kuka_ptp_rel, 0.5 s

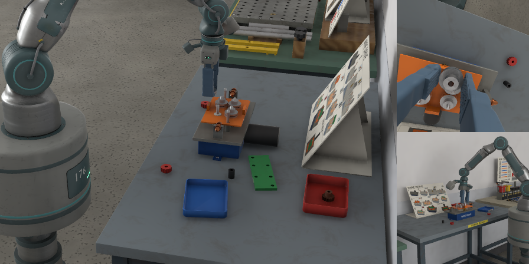R joints -34 27 107 6 44 27, 458 310 152, -1 9 -100, -4 100 9, 37. Torso joints 208. Base. Camera 867 -1450 941, -22 86 -46, 97 25 2

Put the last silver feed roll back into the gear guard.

PTP_REL {A1 5.36, A2 1.27, A3 -0.86, A4 0.18, A5 -0.04, A6 -5.51}
GRIP(28.0)
